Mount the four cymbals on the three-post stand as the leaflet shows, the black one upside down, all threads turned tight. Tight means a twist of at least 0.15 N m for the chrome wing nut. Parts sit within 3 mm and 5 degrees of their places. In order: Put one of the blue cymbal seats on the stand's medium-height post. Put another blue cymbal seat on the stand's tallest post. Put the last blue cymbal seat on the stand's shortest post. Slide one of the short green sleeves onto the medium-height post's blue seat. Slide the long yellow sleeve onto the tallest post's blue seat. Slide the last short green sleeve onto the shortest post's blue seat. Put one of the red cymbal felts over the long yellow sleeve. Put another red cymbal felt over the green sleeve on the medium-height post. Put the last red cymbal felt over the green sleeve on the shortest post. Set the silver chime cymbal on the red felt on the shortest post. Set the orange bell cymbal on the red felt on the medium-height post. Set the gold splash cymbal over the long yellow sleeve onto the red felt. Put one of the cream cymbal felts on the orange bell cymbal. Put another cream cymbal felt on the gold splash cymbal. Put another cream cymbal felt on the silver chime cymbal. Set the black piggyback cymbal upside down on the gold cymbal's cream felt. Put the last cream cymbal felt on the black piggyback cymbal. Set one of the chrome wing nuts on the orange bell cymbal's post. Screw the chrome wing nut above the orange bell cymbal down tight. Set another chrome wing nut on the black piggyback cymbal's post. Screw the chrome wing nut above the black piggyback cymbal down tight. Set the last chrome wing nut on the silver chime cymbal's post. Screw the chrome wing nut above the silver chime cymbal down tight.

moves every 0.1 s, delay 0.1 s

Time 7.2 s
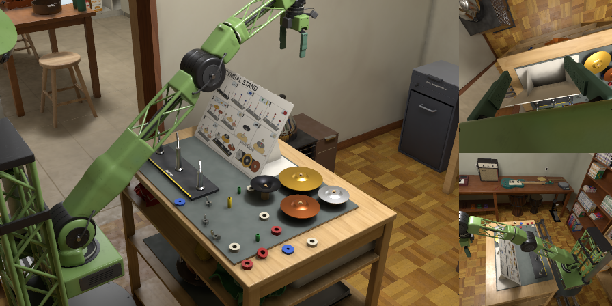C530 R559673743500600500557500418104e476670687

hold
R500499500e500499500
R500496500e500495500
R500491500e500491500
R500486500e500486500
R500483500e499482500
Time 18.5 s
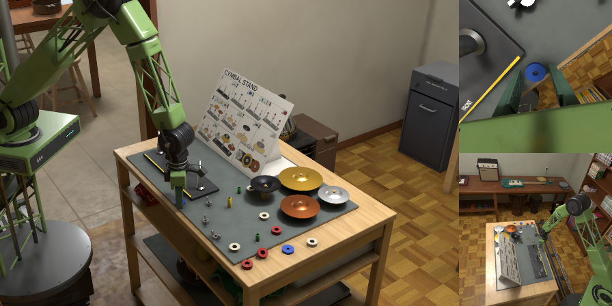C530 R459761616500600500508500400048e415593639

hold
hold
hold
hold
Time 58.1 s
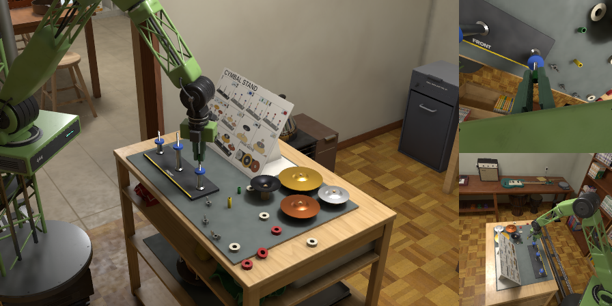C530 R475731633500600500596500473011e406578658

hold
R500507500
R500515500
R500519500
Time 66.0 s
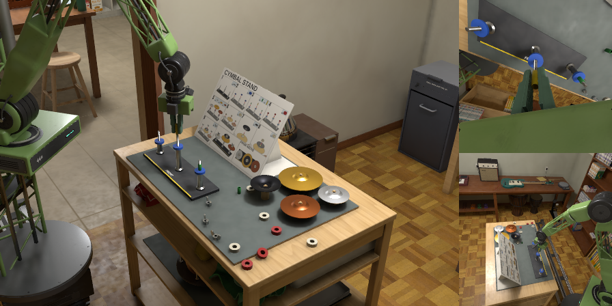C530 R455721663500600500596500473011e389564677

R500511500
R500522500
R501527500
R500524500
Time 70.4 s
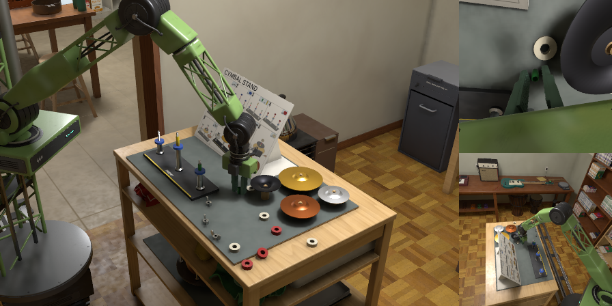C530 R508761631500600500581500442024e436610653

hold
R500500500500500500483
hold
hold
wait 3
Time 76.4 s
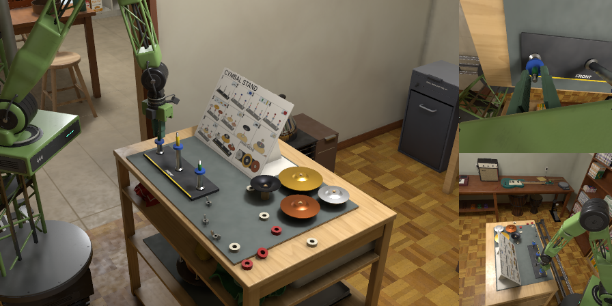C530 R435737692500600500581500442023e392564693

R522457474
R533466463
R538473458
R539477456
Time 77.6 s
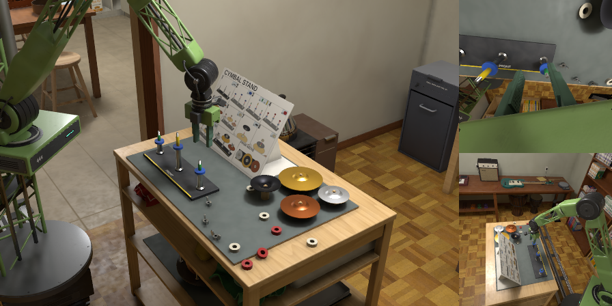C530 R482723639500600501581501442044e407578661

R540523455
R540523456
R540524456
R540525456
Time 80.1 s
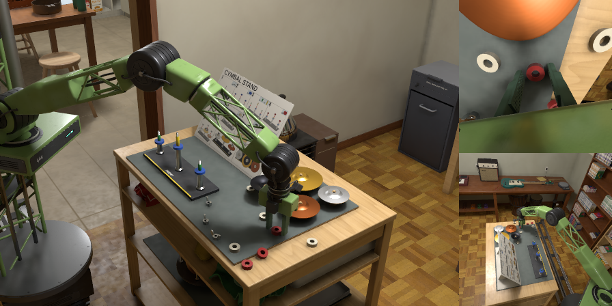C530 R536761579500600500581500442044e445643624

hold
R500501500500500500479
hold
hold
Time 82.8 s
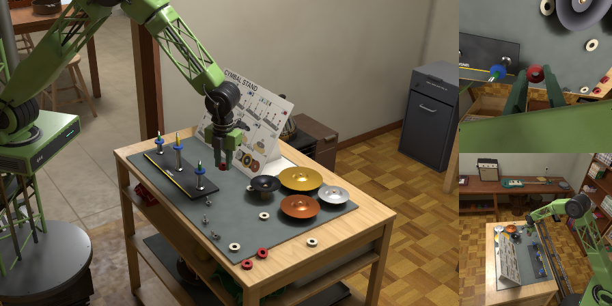C530 R490728626500600500587500450028e412584655

R459480543500497500500
R459482543501497500500
R459483543501497501500
R460484543
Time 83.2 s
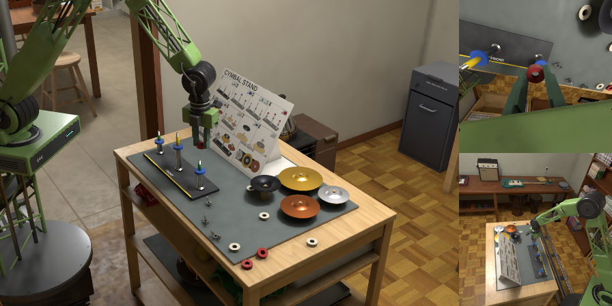C530 R472719645501600500589499454028e397570667

R461487542500498501500
R464491537500498501500
R474498528501498501500
R484502518
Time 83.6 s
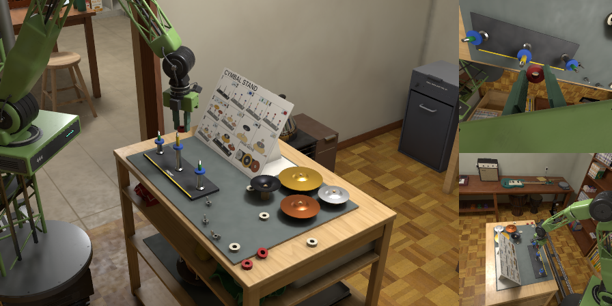C530 R457715661500600500590500457028e386562676

R492503509
R497501503500500500500
hold
hold
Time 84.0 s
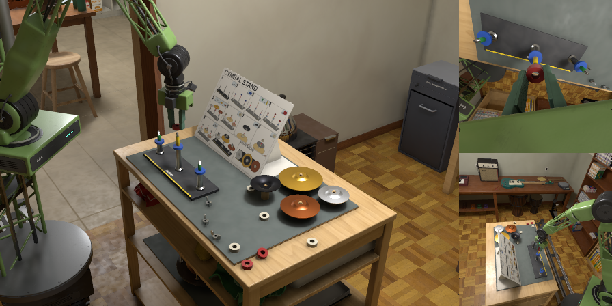C530 R455716663500600500590500457028e386562677

hold
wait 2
R500506500
R500513500
R500516500
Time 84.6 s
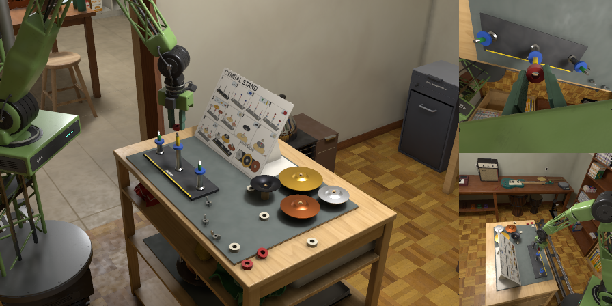C530 R455718663500600500590500457028e388563677

R500515500
R500512500
R500508500
hold
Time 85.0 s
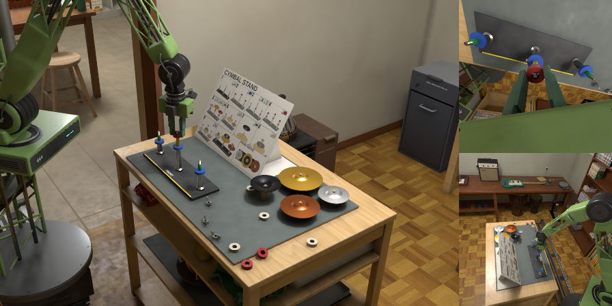C530 R455724663500600500590500457028e392565676

R500501500
hold
hold
R500508500
R500515500
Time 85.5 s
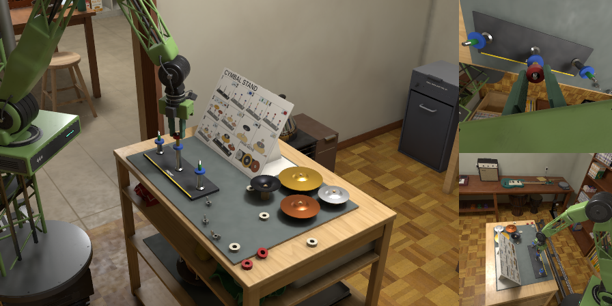C530 R455725663500600500590500457028e393566676

R500518500
R499516500
R500511500
R501505500500500500511
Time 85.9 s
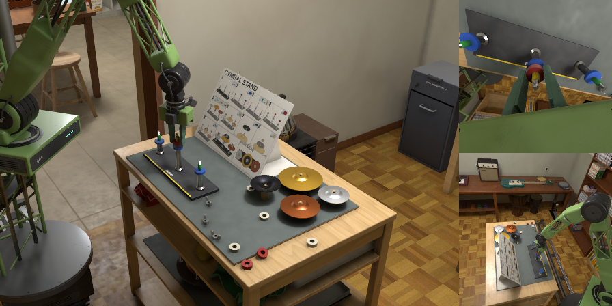C530 R454732663500600500590500457028e398569675

hold
hold
R500500500
hold
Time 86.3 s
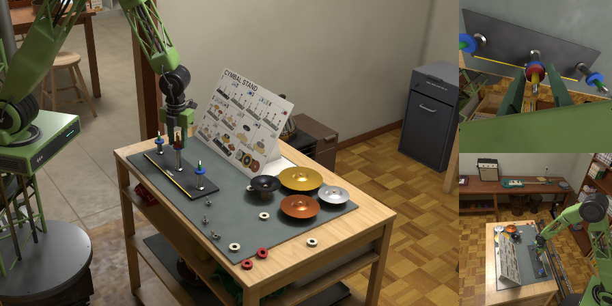C530 R455733663500600500590500457040e398569675

hold
R500490500
R500478500
R500462500
R503456496500499500504
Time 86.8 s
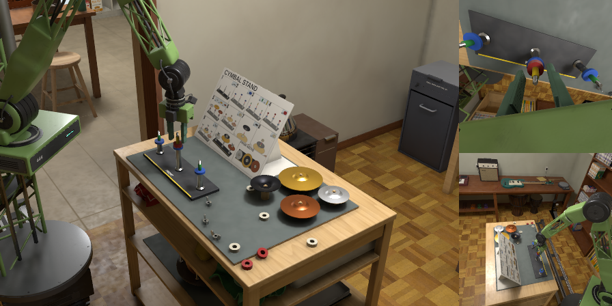C530 R455723663500600500590500457040e391565676

R512470480502496501500
R525494461505493501500
R531511452506491502500
R530516452505491501500
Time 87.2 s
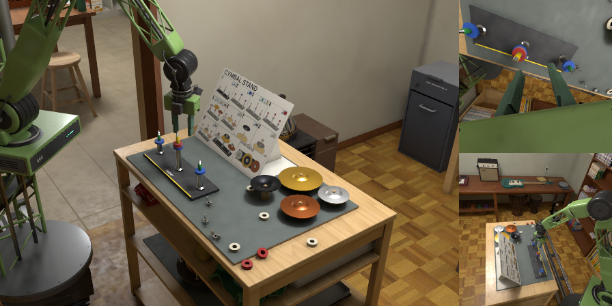C530 R462717651499600505593503464044e389564672

R531519452505491501500
R531520451505491501500
R530519452505491501500
R530518452505492501500
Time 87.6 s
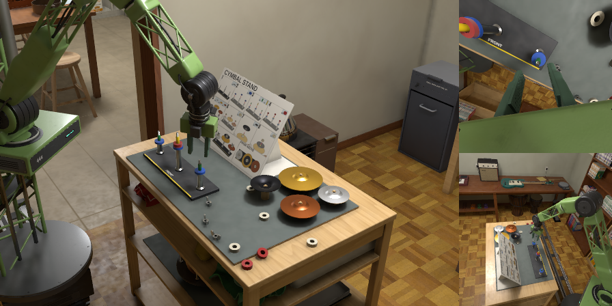C530 R478725628494599513598508479044e406581651

R530518452504492501500
R530518452504491501500
R530518452505491501500
R530519452505492501500
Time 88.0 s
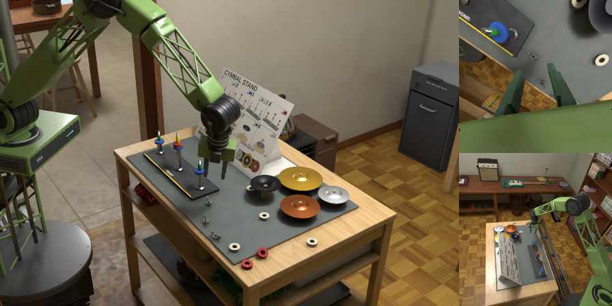C530 R489732609490598519599511492044e415593639

R530519452505492501500
R530518452505491501500
R530518453505491500500
R529518455505492500500
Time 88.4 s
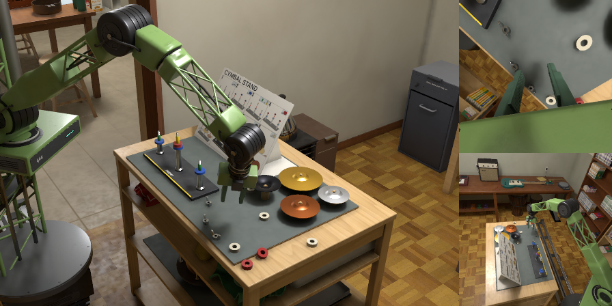C530 R505741585485595526599513508044e429621619

R527517458504493501500
R525516460504493501500
R522514464503494501500
R519514469503495500500
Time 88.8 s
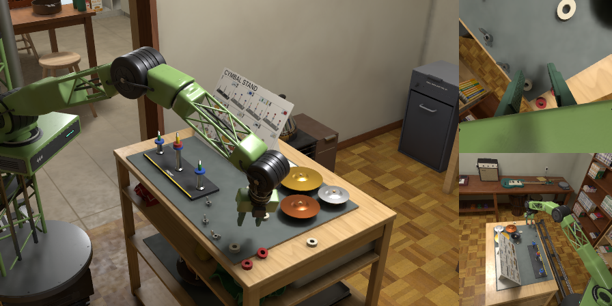C530 R515748567480593531597514519044e438648607

R518513474503495500500
R516512476502495501500
R513513481502497501500
R508510488501498500500
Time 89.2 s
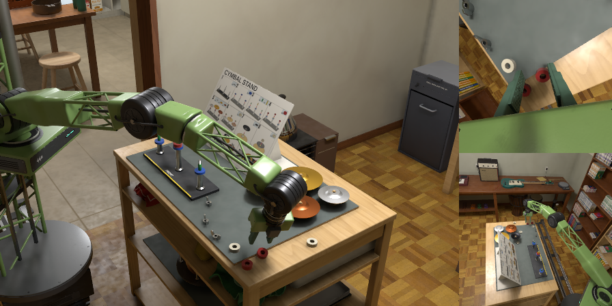C530 R522753557477592533595514527044e443675600

R504505494
hold
R500500500500500500500
R500500500
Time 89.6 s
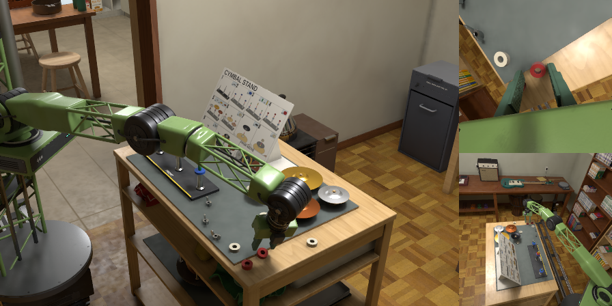C530 R523755555477592533595514528044e444681599

hold
hold
hold
hold
R500507501498500498500
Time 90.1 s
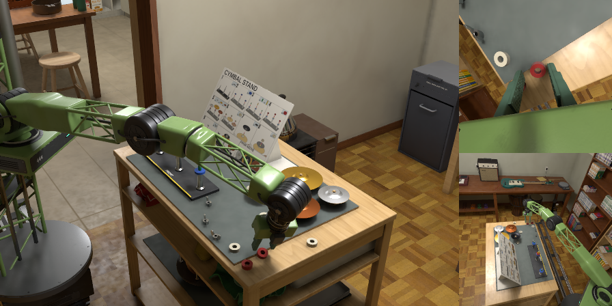C530 R523755555477592533595514528044e444681599

R500514501497500497500
R499513501498500498500
R500514500
R500507500
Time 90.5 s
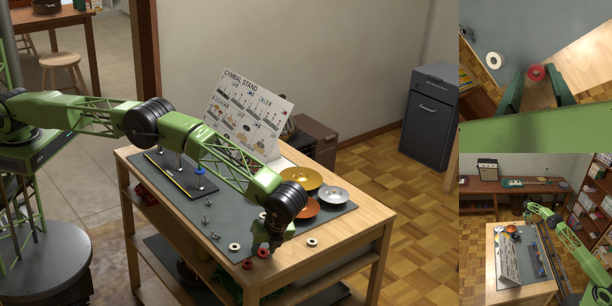C530 R523760555480593530595512527044e443676600

hold
hold
R500500500500500500479
R500501500
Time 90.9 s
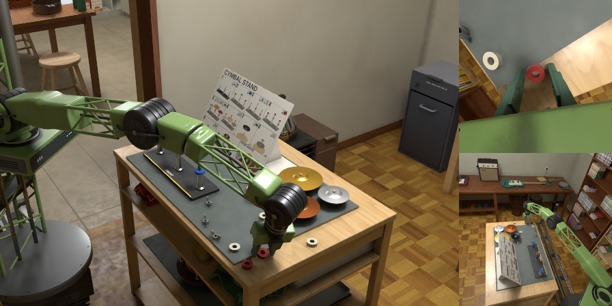C530 R523761555480593530595512527043e443676600

hold
hold
hold
hold
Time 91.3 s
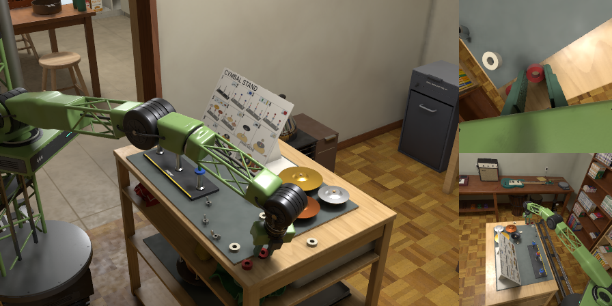C530 R523761555480593530595512527030e443677600

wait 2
R499490501
R498480503
R493477512498501499500
R488482520497502498500
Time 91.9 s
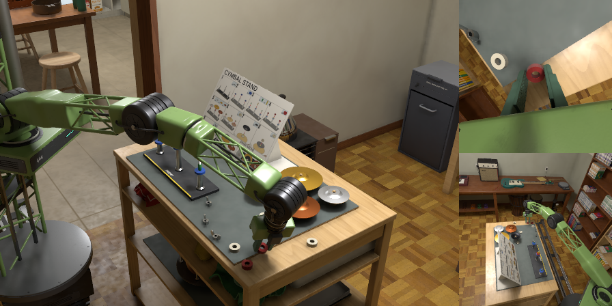C530 R522755558480593530596512526030e441667602

R485481524497502498500
R483484527497502498500
R481485532496502498500
R479483536495502498500
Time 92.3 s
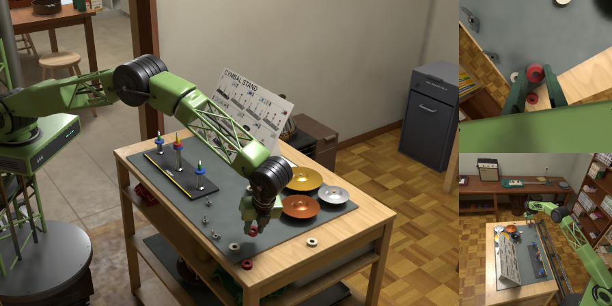C530 R514748570485596525597510523030e435639611

R477483539495502498500
R474482542495502498500
R472480546495503497500
R472479548495503497500
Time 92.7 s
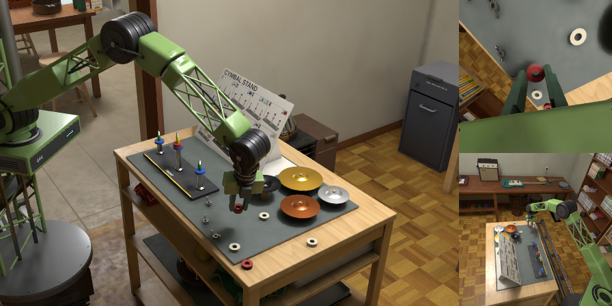C530 R503740589490598518598507518030e426613625

R470478549494503498500
R470479549494503498500
R471479549495503497500
R471479549495503497500
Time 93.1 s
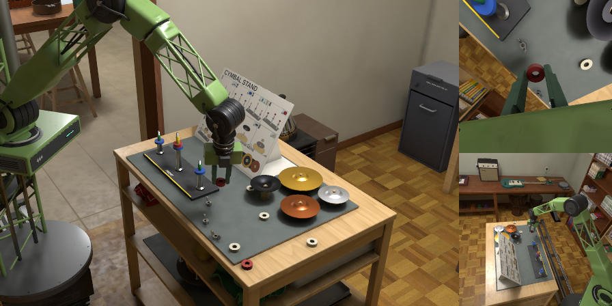C530 R489731610495599509599504513030e414591642

R471481548494503498500
R472485545495503498500
R478493536496502498500
R486499524497501499500
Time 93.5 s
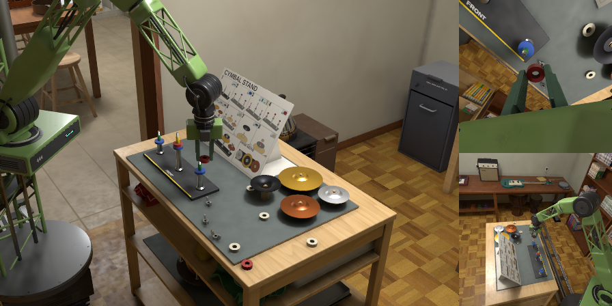C530 R477725630500600501600500509030e404577657

R493502512499501500500
R497501505
hold
hold
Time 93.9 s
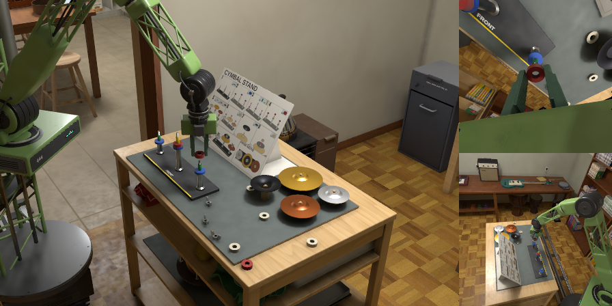C530 R475725633500600500600500508030e403576659

hold
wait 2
R500507500
R500514500
R500516500
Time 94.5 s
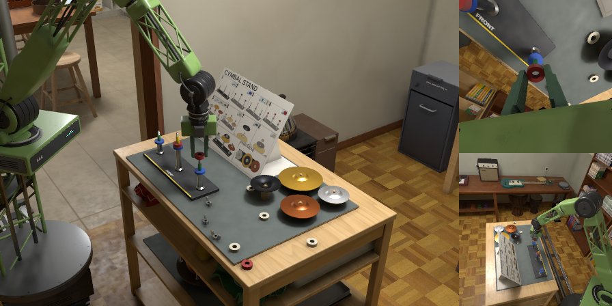C530 R475728633500600500600500508030e405577658

R499514500
R500512500
R500509500
hold
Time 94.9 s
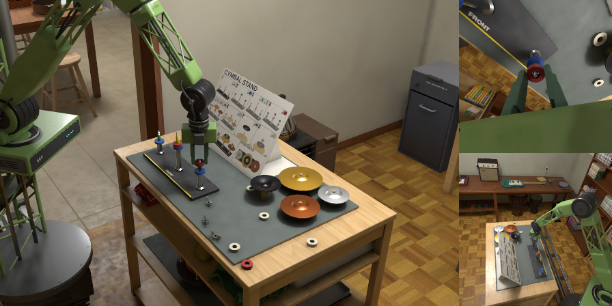C530 R475734633500600500600500508030e408580657

hold
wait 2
R500504500
R500509500
R501511500
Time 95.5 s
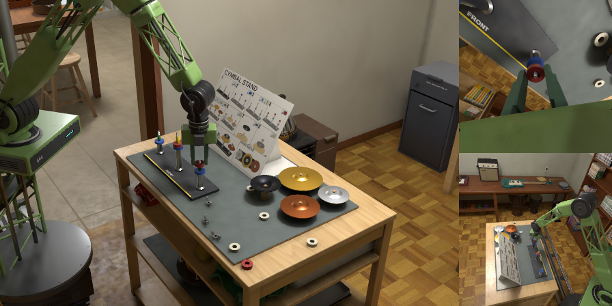C530 R475735633500600500600500508030e409581657

R500510500
R500506500
R500503500500500500510
R500501500500500499509
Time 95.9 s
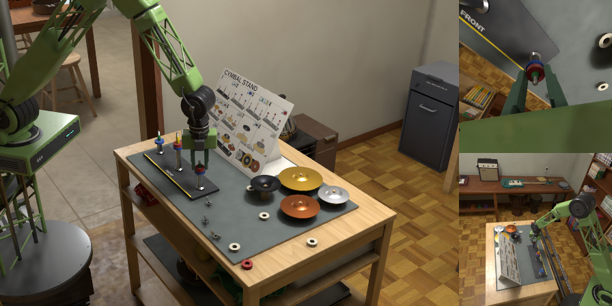C530 R475738633500600500600500508030e410582656

hold
R499500500500500500500
hold
hold
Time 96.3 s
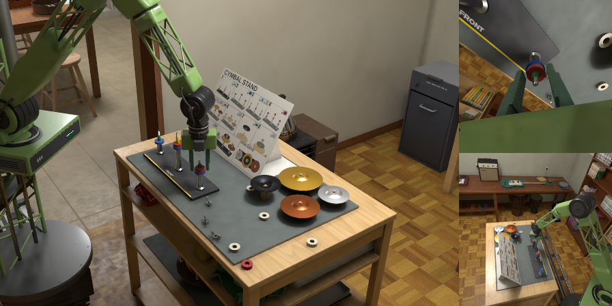C530 R475739633500600500600500508040e410582656

R500490500
R501479499500500500504
R504470491500498500500
R508471481500497500500
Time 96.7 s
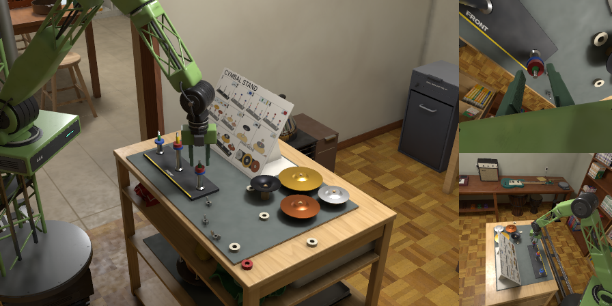C530 R476731631500600500600500509044e406579657

R514488465500494500500
R520510453500492500500
R523522446500492500500
R522520446500491500500
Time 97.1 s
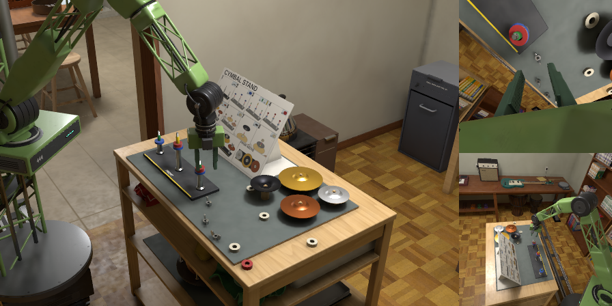C530 R483730616500600500598500518044e408582650

R522519446500491500500
R523521446499491500500
R522520446499491499500
R523519447499491499500
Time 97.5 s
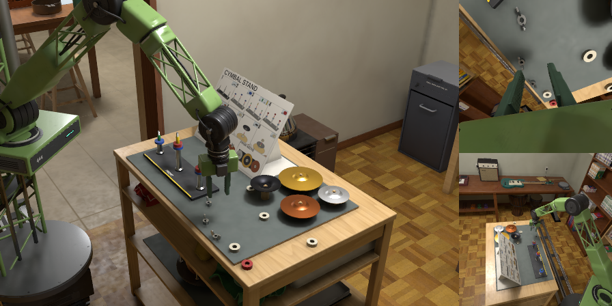C530 R494740589500600500594500533044e418600631

R522520446500491500500
R522520447500491500500
R522520446499491499500
R522519447499491499500
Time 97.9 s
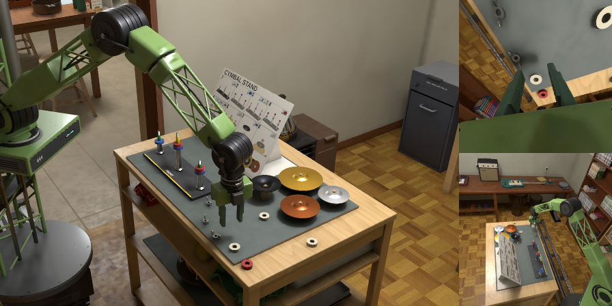C530 R504748565499600501589500546044e425618616

R522519449499492499500
R520518454499493499500
R514512466500495499500
R509508479500496500500
